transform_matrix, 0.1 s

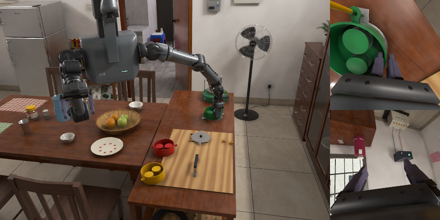R 674 -225 621, 78 0 -62, 0 100 0, 94. L -52 773 47, -1 0 -100, 100 5 -1, 14. Base. Camera 1742 -196 1144, -85 26 -46, 31 95 -3
right matrix: -0.622 -0.001 0.783 0.674 -0.002 1.000 0.000 -0.225 -0.783 -0.002 -0.622 0.621; gripper: 0.094
left matrix: -0.045 0.999 -0.007 -0.052 0.999 0.045 0.001 0.773 0.002 -0.007 -1.000 0.047; gripper: 0.014
base: 0.000 0.000 0.000

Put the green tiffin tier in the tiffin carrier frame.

right matrix: -0.622 -0.001 0.783 0.674 -0.002 1.000 0.000 -0.225 -0.783 -0.001 -0.622 0.621
left matrix: -0.045 0.999 -0.010 -0.052 0.999 0.045 0.001 0.773 0.001 -0.010 -1.000 0.047; gripper: 0.018
